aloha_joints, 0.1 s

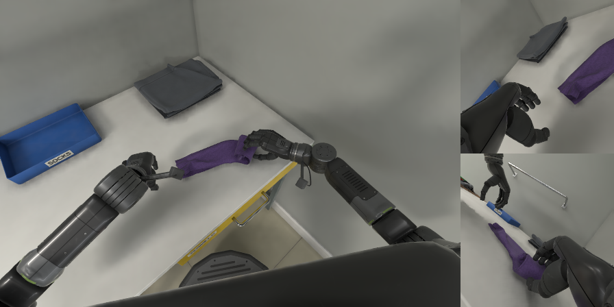R joints 6 35 -21 88 118 -38 -89, 451 -154 831, 38 55 -74, 43 61 67, 34, tips 15 22 124, 21 72 125, 4 71 125, -13 73 122, -27 75 109. L joints 16 35 -44 128 1 -88 58, 386 155 874, 9 1 -100, -99 -9 -9, 48, tips 15 -15 125, 21 -79 125, 4 -78 125, -13 -79 121, -27 -81 109. Torso joints 354. Base. Head -10 56. Camera 63 -13 1434, 54 -10 -83, -17 -99 0
[0.282, 0.611, -0.768, 2.231, 0.025, -1.538, 1.005, 0.50, 0.015, -0.015, 0.125, 0.021, -0.079, 0.125, 0.004, -0.078, 0.125, -0.013, -0.079, 0.121, -0.027, -0.081, 0.109, 0.104, 0.614, -0.372, 1.540, 2.056, -0.669, -1.558, 0.36, 0.015, 0.022, 0.124, 0.021, 0.072, 0.125, 0.004, 0.071, 0.125, -0.013, 0.073, 0.122, -0.027, 0.075, 0.109, 0.354, 0.000, 0.000, 0.000, -0.173, 0.978]

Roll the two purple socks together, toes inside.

[0.282, 0.611, -0.768, 2.231, 0.025, -1.538, 1.005, 0.50, 0.015, -0.015, 0.125, 0.021, -0.078, 0.125, 0.004, -0.077, 0.125, -0.013, -0.079, 0.121, -0.027, -0.081, 0.109, 0.107, 0.608, -0.372, 1.531, 2.056, -0.673, -1.565, 0.28, 0.015, 0.026, 0.124, 0.021, 0.068, 0.125, 0.004, 0.067, 0.125, -0.013, 0.068, 0.122, -0.027, 0.070, 0.109, 0.354, 0.000, 0.000, 0.000, -0.173, 0.978]
